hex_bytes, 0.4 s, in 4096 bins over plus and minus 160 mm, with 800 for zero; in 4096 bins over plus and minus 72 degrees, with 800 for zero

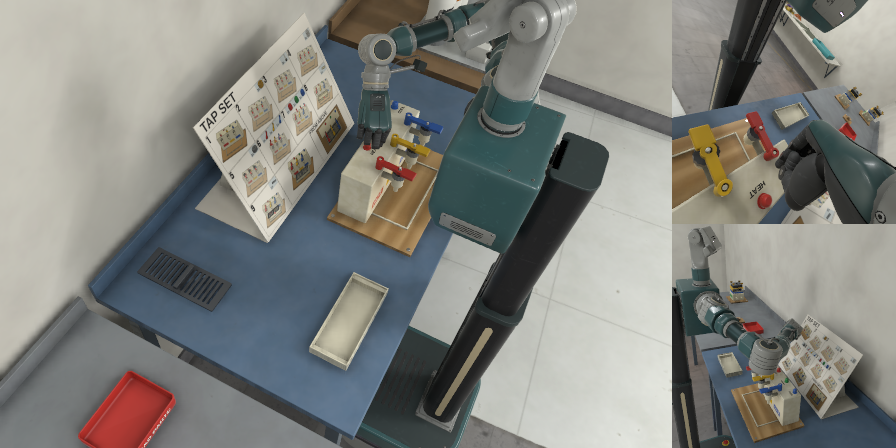R 170 1021 1002, 0 100 0, 5 0 -100, 0, tips 21 44 80, 17 48 124, 6 43 75, -10 40 66, -22 39 60. Base. Camera 2042, 5 80 59, 100 -7 0

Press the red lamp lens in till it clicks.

74162F898800800800FFF800800800800800800800800800800800800800800800800800800
